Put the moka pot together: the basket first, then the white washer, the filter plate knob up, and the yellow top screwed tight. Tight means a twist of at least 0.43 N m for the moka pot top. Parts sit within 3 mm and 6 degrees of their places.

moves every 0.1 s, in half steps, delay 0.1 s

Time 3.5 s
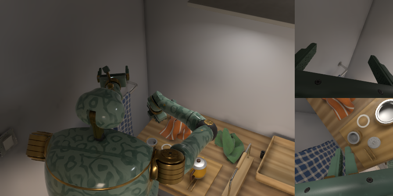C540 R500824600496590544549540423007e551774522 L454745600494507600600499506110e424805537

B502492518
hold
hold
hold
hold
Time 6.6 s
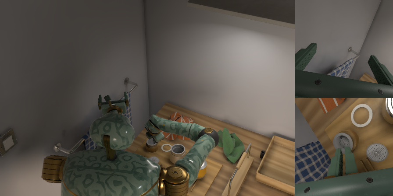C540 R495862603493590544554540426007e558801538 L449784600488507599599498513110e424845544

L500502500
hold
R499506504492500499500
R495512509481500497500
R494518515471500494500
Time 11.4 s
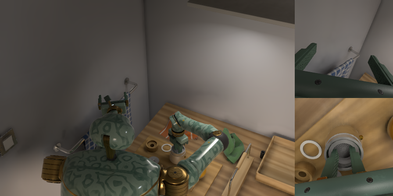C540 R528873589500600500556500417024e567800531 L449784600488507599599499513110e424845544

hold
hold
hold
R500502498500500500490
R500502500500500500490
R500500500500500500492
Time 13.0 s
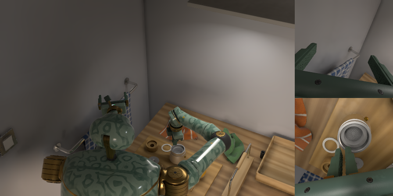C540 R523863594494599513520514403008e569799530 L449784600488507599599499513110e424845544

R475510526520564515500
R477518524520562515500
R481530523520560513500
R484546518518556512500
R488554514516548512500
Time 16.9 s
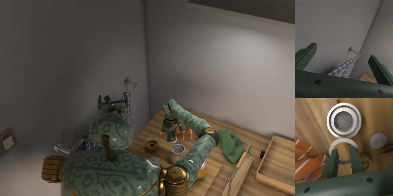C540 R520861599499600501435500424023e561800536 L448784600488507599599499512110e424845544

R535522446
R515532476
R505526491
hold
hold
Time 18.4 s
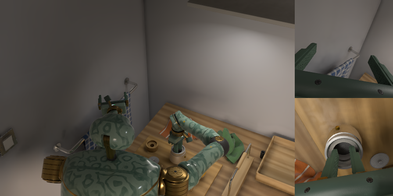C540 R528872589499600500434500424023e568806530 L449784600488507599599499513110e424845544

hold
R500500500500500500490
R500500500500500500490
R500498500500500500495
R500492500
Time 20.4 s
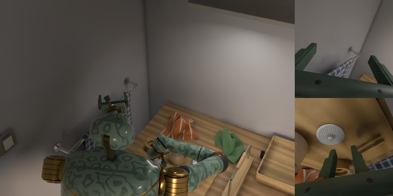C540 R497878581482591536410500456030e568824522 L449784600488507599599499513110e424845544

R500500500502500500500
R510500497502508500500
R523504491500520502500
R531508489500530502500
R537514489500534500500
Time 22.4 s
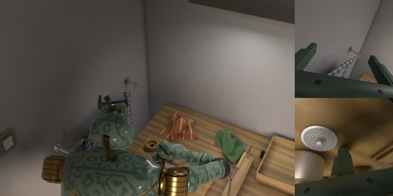C540 R505886580491591540402499480000e570828518 L449784600488507599599499513110e424845544

R503466495500504500500
R516464482500518500500
R527470464498532498500e521456503
R534480453498542498500e524432513
R538486452498544498500e520428515
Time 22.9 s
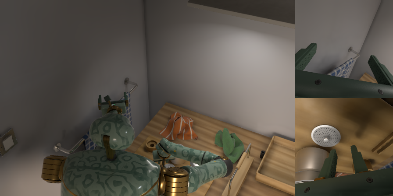C540 R508879576496591540400499492030e573823518 L449784600488507599599499513110e424845544

R531494461498536498500e514448510
R521496475498524498500e505466507
R510498484e501482506
hold
hold
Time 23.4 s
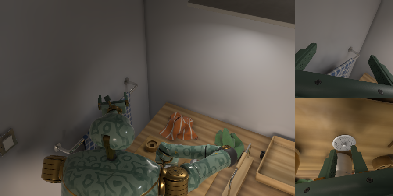C540 R514877567507592539402500519030e576811520 L449784600488507599599499513110e424845544

hold
hold
hold
R502508512500502502500
R503516524
R504522526
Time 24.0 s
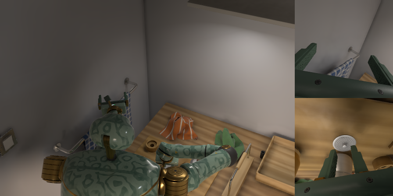C540 R514878568507592539402500519030e576811520 L449784600488507599599499513110e424845544

R503524522
R502524514
R501522506
R498516502
R500508500500500502470
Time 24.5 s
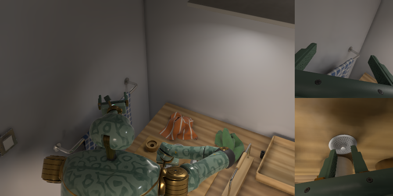C540 R515884573507592538402499520030e574814521 L449784600488507599599499513110e424845544

R500502500
R500502500
hold
hold
R500482500
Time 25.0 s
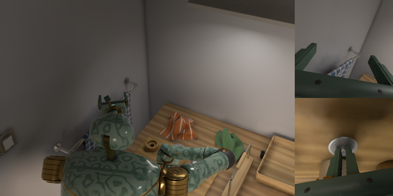C540 R515885573506592539402498520010e574815521 L449784600488507599599499513110e424845544

R500460502
R503436504
R507424507
R515416518
R524414529
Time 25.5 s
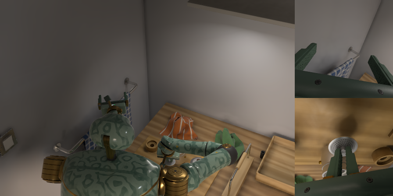C540 R516871574506592539402498520010e576809521 L449784600488507599599499513110e424845544

R536428541
R543450548500502498500
R532486538
R515516518
R505518503
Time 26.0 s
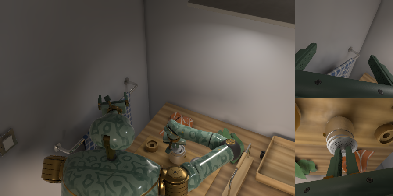C540 R525859584507592538402499520010e578801520 L449784600488507599599499513110e424845544

hold
R500500498
hold
R500502502
R506506511
R513512520e497500505
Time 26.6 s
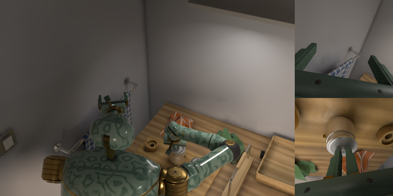C540 R525861585507592538402499520010e578802520 L449784600488507599599499513110e424845544

R514516524
R511520519
R505522509
R503520504
R500520500
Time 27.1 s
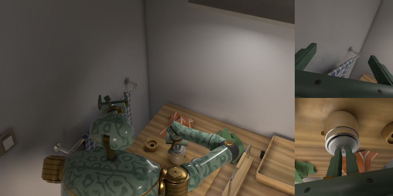C540 R528866590507592538402499520010e577804521 L449784600488507599599499513110e424845544

R500518498
R500510498
hold
hold
R500506498500498500513 L514516496496504501500
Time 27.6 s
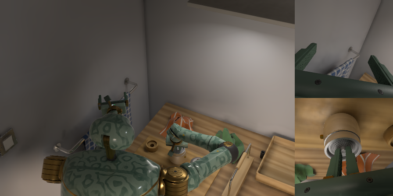C540 R528869590507592539402499520010e577806521 L448784600488507599599499513110e424845544

L527536494492508501500
R500502500 L545558489486514502500
R500494500 L557574488484518502500
R502474498 L566586484482524501500e475526479
R503454495498496498540 L570592482482526501500e467524483
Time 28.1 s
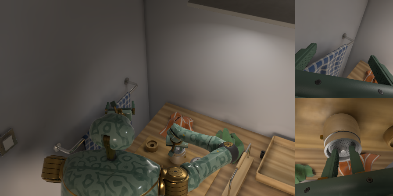C540 R528869590507592539402499519023e577806521 L459798598499517599600501501110e423850540

R510444482496472488540 L570596480484528500500
R521446467493446477540 L570594480486530498500
R530458455489426469540 L570596480488532498500
R533472451487416466540 L568592478490532497500
R535480448487414466518 L566590478492532497500
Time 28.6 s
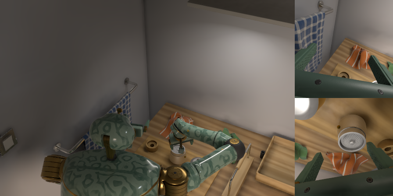C540 R533857582507593537404517477103e581796516 L478823593524529592597499475110e414856535

R535480448489414465500 L564586479493534495500
R535480448489414465500 L561586477497536494500e457518482
R537480448487412464500 L559586477499536494500e455514484
R535480448487414464500 L557582478503536493500e460510486
R535480448487414464500 L555580478505538495500e464508489
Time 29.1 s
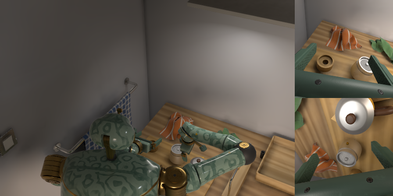C540 R542852569510593535460536416110e589788503 L495847588552531580585494447110e404862529

R533486451487412464500 L553582476507540495500e467506495
R530494455487414466500 L551578476509540495500
R525506464489416465500 L545572477511540494500
R520518473489424469500 L537560478514536496500e484490516
R510522486493444477500 L528544484512528496500e490486526
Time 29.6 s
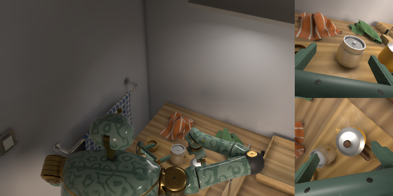C540 R550850558513593535535529411110e593786489 L507866582575524561564495423110e397863527

R503522495494464485500 L521532489510520497500e496486525
R500514498497482492500 L511518494506512499500e498490516
Le499496508
R500498498500500500500
hold
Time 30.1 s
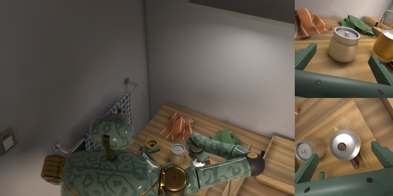C540 R551854556514592536564519425110e593787487 L512874579585519550551500414110e396861531

hold
R500500500
R500500500
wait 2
R501510504488500504500 L511504505
R501520508475500510500 L522508509
R501526510468500515500 L533512515e534492511
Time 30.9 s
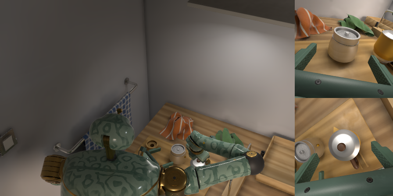C540 R551856557512595530563516424110e593786489 L513874580585519550551500414110e396861532

R501530510464500515500 L537514519e541488516
R501536510466500515500 L539510519502500500500e542486514
R501544508472502514500 L539508519
R501554504483500509500 L537506521
R500560500 L535506519
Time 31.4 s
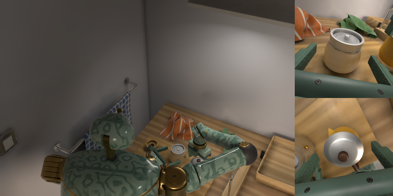C540 R552866560499600502562502421110e589786501 L523877585585519550551501414110e407858534

R498556498e493516519 L529504516
R498544498 L522502511
R500526500 L513500506
R500512498500500500469 L507498503500500500465
L502498502
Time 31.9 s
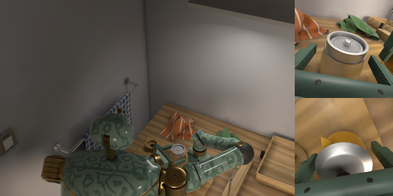C540 R552878560499600500562501422107e587790505 L529878589585519550551501414109e416856535

R500500500 L502500502
R500500500
hold
R500500500500500500493
hold
R500498500
R500480500
R498456502
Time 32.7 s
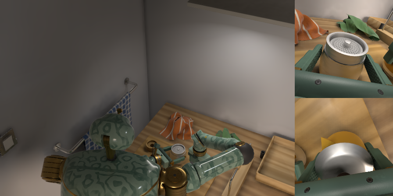C540 R552878560499600500562501422085e587791506 L530878589585519550551501414087e417856535

R493434507500494500500
R488422514500488500500
R479424525500478500500
R469432539500466500500
R457448555500454500500
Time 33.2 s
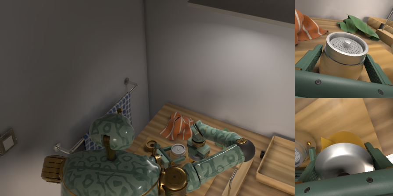C540 R549862563499600501569501428085e587784505 L530878589585519550551501414087e417856535

R450466562500446500500
R447484564500442500500
R447494564500442500500
R450502562502444500500
R454504557502448500500
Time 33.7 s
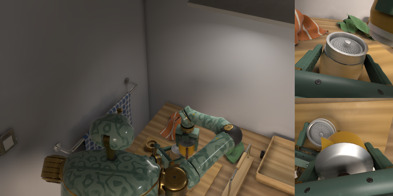C540 R536855579499600500595501469085e576779522 L530878589585519550551501414087e417856535

R462504546502460500500
R476502530502474500500
R490500514500486500500
hold
hold
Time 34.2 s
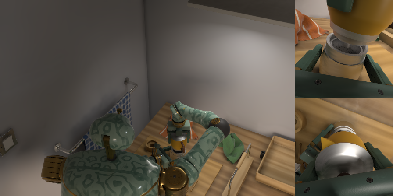C540 R528856589499600500600501500085e566780531 L530878589585519550551501414087e417856535

hold
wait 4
R500506500
R498516502
R498520502
R500516500
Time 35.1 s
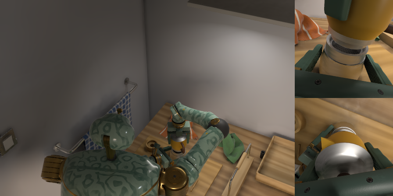C540 R527858589499600500600501500085e566781532 L530878589585519550551501414087e417856535

R500508498
hold
hold
R500500500500544500500
R500500500500588500500
R500500498502604500500
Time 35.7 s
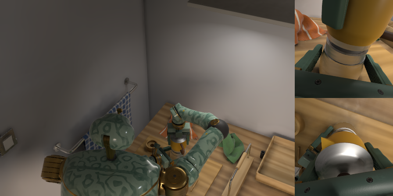C540 R527860589499600500600501497085e566782532 L530878589585519550550501414087e417856535

R500500498502604500500
R500500498500606500500
R498500500500606500500
R498500500500606500500
R498502500500606500500
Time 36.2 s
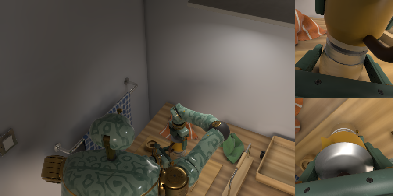C540 R528860589499600500546500411085e567785532 L530878589585519550551501414087e417856535

R498502500500604500500
R498502500502606500500
R498502500502606500500
R498502500502606500500e500504500
R498502502502606500500
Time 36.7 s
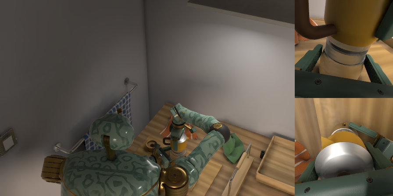C540 R528860589499600500452500412085e568788531 L530878589585519550551501414087e417856535

R498502502502606500500
R498502502502606500500
R498502502502606500500
R498502502502604498500
R498502502502606498500
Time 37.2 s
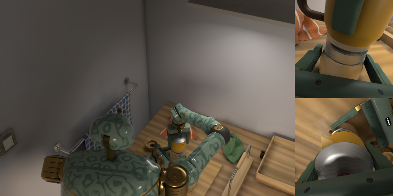C540 R528860589498600500400498491085e568790531 L530878589585519550551500414087e417856534

R500502502502606498500
R500502502500604498500
R500502502500604498500
R500502500500608498500
R500502500500608500500
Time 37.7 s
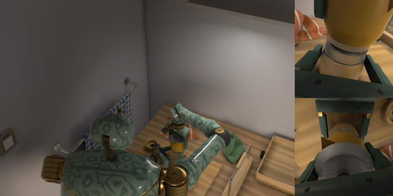C540 R527860589499600500430499571085e569794530 L530878589585518550551500414087e417856534

R500502500500604500500
R500502500498606500500
R500502500498608500500
R500502500498606500500
R500502500498606500500
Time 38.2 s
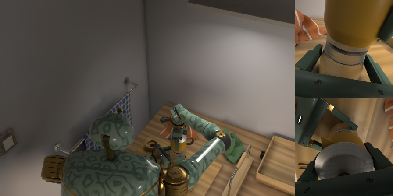C540 R528860589499600501530499595085e569798530 L530878589585518550551501414087e417856534

R498502498498606500500
R498502498498600500500
R498502498500566500500
R498502498500532502525
R498502498500510502500
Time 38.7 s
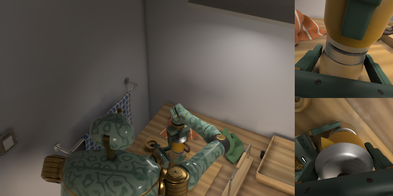C540 R528860589500600500591500542085e569803529 L530878589585518550551501414087e417856534

hold
R500498500
hold
hold
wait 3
R500470500500454500500
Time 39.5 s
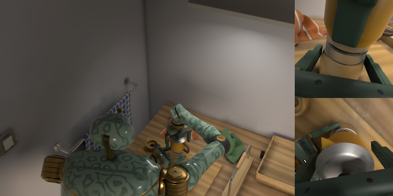C540 R528861589499600501594501535110e569803529 L530878589585518550551501414087e417856534

R500442500500408500500
R500430500500390500500
R500440498498388500500
R500462500498386500500
R500486500500386500500
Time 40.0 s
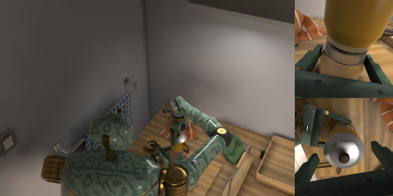C540 R527848589499600500546500589110e569793530 L530878589585518550551501414087e417856534

R502498500500388500500
R502500500500386500500
R500498500500386500500
R500500500500388500500
R500500500500388500500
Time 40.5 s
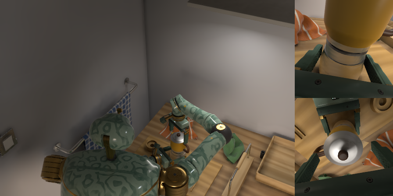C540 R528846589499600500437499578110e569787530 L530878589585518550551501414087e417856534

R500500500500386502500
R500498498500388502500
R502498498500386500500
R500498500500386500500
R500500500500386500500
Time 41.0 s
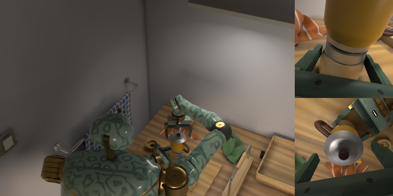C540 R528846589499600500401499484110e569783530 L530878589585518550551501414087e417856534

R500500500500388500500
R500498500500386500500
R500498500498386500500
R500500500498388500500
R500500500500388502500
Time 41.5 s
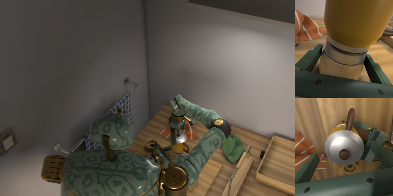C540 R527846589499600500454500411110e568780530 L530878589585518550551501414087e417856534

R500498498500386502500
R502498498500388500500
R500500500500388500500
R500500500500388500500
R500500500500386500500
